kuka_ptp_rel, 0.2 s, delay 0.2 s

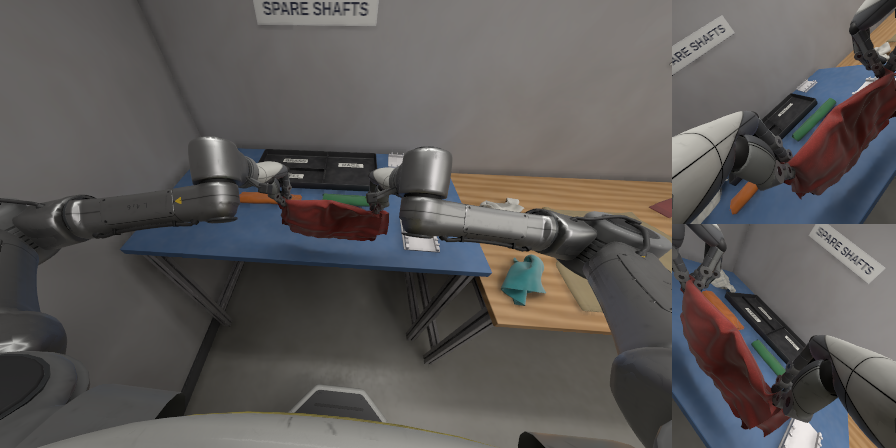R joints 58 45 -61 133 33 -89 72, 574 -60 217, 11 2 -99, 95 31 11, 0, tips 17 38 133, 25 50 134, 7 52 136, -11 52 131. L joints 49 67 -53 137 40 -71 67, 576 187 217, 10 -8 -99, -95 29 -12, 0, tips 17 -43 135, 26 -53 135, 7 -53 136, -11 -51 131. Torso joints 833. Base. Head 5 48. Camera 135 8 629, 66 6 -75, 9 -100 0

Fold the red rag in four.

R: PTP_REL {A1 -1.68, A2 -0.42, A3 -2.00, A4 2.10, A5 -3.51, A6 -1.51, A7 1.15}
L: PTP_REL {A1 -5.78, A2 -4.60, A3 3.74, A4 2.15, A5 -4.95, A6 -5.37, A7 -3.43}
